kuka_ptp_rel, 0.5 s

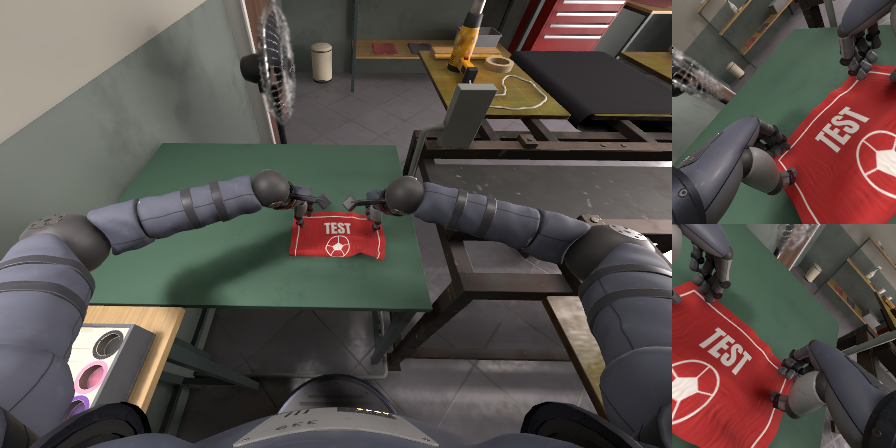R joints 63 37 -80 105 37 -72 64, 553 -102 19, -4 0 -100, 99 13 -4, 27, tips 15 26 124, 21 68 126, 4 69 126, -12 68 122, -27 70 109. L joints 67 35 -84 101 41 -66 58, 566 88 20, -4 1 -100, -97 25 4, 28, tips 15 -26 124, 21 -69 126, 4 -69 126, -12 -67 122, -27 -70 109. Torso joints 692. Base. Head 0 52. Camera 126 0 557, 62 0 -79, 0 -100 0

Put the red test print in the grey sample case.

R: PTP_REL {A1 2.55, A2 1.48, A3 -0.34, A4 4.30, A5 2.04, A6 -2.80, A7 1.63}
R: GRIP(59.9)
R: SET_thumb({thumb_x 0.4, thumb_y -16.7, thumb_z 0.0})
R: SET_index({index_x -0.3, index_y 16.0, index_z -0.6})
R: SET_middle({middle_x 0.0, middle_y 15.3, middle_z -1.0})
R: SET_ring({ring_x -0.2, ring_y 16.6, ring_z 0.1})
R: SET_little({little_x -0.3, little_y 17.4, little_z 0.2})
L: PTP_REL {A1 1.33, A2 1.53, A3 1.04, A4 4.51, A5 0.98, A6 -3.24, A7 1.15}
L: GRIP(60.2)
L: SET_thumb({thumb_x -0.3, thumb_y 16.3, thumb_z -0.2})
L: SET_index({index_x -0.1, index_y -15.5, index_z -1.0})
L: SET_middle({middle_x -0.3, middle_y -15.3, middle_z -1.0})
L: SET_ring({ring_x 0.0, ring_y -16.4, ring_z 0.0})
L: SET_little({little_x 0.1, little_y -14.6, little_z -0.2})
SET_torso({t1 -1.1})
